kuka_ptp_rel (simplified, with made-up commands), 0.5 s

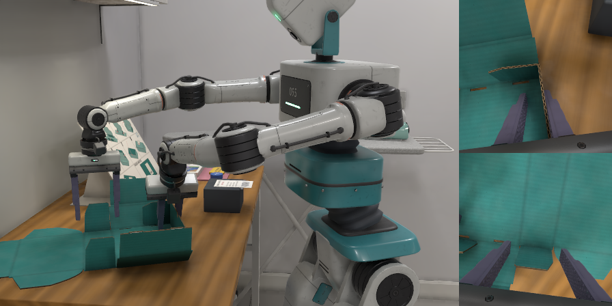R joints 88 12 -102 39 98 -81 -64, 629 -171 55, 0 0 -100, 100 2 0, 90. L joints 79 7 -98 82 86 -52 -15, 444 -142 18, 3 -47 -88, -100 -2 -2, 30. Torso joints 344. Base. Camera 612 1242 519, -23 -95 -21, -97 24 0

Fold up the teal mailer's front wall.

R: PTP_REL {A1 0.19, A2 1.04, A3 0.23, A4 0.66, A5 -0.28, A6 -0.05, A7 -0.41}
R: GRIP(74.5)
L: PTP_REL {A1 -0.02, A2 0.05, A3 0.00, A4 0.04, A5 -0.01, A6 0.03, A7 -0.02}
L: GRIP(29.8)
